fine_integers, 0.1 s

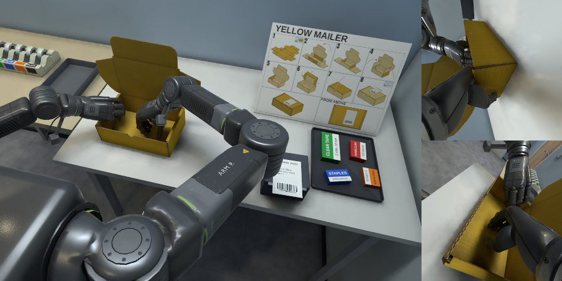R 495 -36 18, 0 -2 -100, 4 100 -2, 22, tips 15 28 124, 21 65 125, 4 66 125, -13 66 122, -28 68 109. L 533 109 32, 74 1 -67, 0 100 1, 6, tips 15 -38 123, 21 -59 125, 4 -59 124, -12 -59 121, -28 -58 109. Base. Camera -53 -335 712, 63 12 -77, 22 -97 3
49499,-3648,1760,563,31405,-253,2248,1473,2790,12385,2127,6507,12511,382,6568,12522,-1284,6622,12173,-2788,6810,10922,53303,10875,3215,108,23107,127,560,1479,-3831,12278,2056,-5864,12459,439,-5918,12438,-1237,-5942,12083,-2794,-5835,10923,0,0,0

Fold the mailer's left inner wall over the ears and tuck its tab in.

49582,-3868,1753,557,31410,-470,2336,1474,2777,12386,2116,6604,12552,370,6675,12574,-1285,6691,12178,-2797,6843,10920,53516,10967,3448,150,23545,-62,0,1479,-3731,12279,2156,-5765,12459,439,-5818,12438,-1213,-5789,11999,-2723,-5712,10862,4,4,-1
